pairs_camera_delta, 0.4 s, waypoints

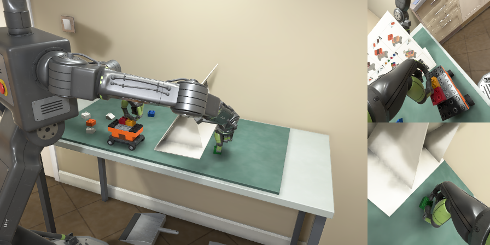R 140 108 1271, -4 89 45, 9 -44 89, 8, tips 18 31 106, 18 63 107, 7 45 63, -10 43 56, -22 42 51. L -206 -7 1279, -4 89 45, -92 -20 32, 0, tips 18 -39 105, 21 -49 106, 7 -44 67, -10 -40 59, -21 -40 53. Base. Camera 693, 4 -89 -45

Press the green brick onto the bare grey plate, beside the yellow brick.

R: position x=-4 y=-12 z=-11 rotation rx=-0.2 ry=-0.9 rz=-0.5 grip=-8 thumb thumb_x=+1 thumb_y=+7 thumb_z=-3 index index_x=+1 index_y=-6 index_z=-2 middle middle_x=+0 middle_y=-1 middle_z=+0 ring ring_x=+0 ring_y=-1 ring_z=+1 little little_x=+0 little_y=+0 little_z=+0 | L: position x=+2 y=-13 z=+6 rotation rx=+0.2 ry=-0.4 rz=-0.2 grip=+1 thumb thumb_x=+0 thumb_y=+7 thumb_z=+2 index index_x=-2 index_y=-11 index_z=+2 middle middle_x=+0 middle_y=+0 middle_z=+5 ring ring_x=+0 ring_y=+0 ring_z=+3 little little_x=+0 little_y=+0 little_z=+1 | base forward=+0 left=+0 turn_left=+0.0
